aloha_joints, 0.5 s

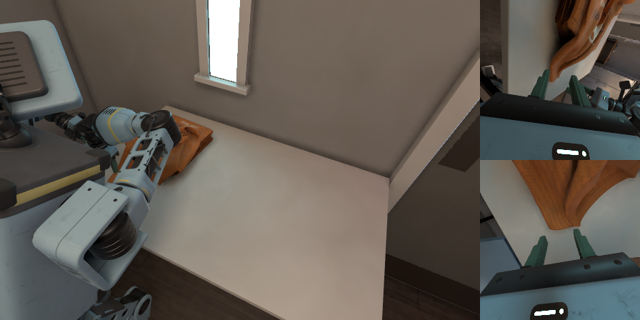R joints 118 -10 -105 88 -86 74 94, 375 132 101, 0 1 -100, 4 -100 -1, 51. L joints 79 71 -72 98 135 -58 5, 461 280 110, 4 -82 -57, 4 -56 82, 39. Torso joints 426. Base. Camera -114 -595 887, 67 23 -70, 38 -92 5
[1.380, 1.239, -1.255, 1.703, 2.350, -1.014, 0.090, 0.35, 2.056, -0.170, -1.838, 1.537, -1.499, 1.289, 1.647, 0.47, 0.426, 0.000, 0.000, 0.000]

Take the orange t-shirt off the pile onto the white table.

[1.350, 1.207, -1.231, 1.616, 2.414, -1.034, 0.016, 0.35, 2.041, -0.179, -1.834, 1.506, -1.504, 1.298, 1.391, 0.47, 0.426, 0.000, 0.000, 0.000]
